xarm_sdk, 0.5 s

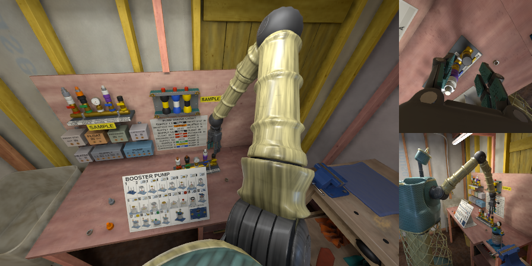R 488 -661 192, 0 0 -100, -98 18 0, 56. Base. Head -49 35. Camera 107 -68 822, 53 -62 -58, -76 -65 0
arm.set_servo_cartesian([487.8, -661.3, 191.5, 179.8, 0.0, -100.7])
arm.set_gripper_position(425)
base.move(0.0, 0.0, 0.0)
head.move(-49.2, 35.4)

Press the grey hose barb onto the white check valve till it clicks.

arm.set_servo_cartesian([571.4, -577.0, 233.3, 179.6, -0.1, -100.6])
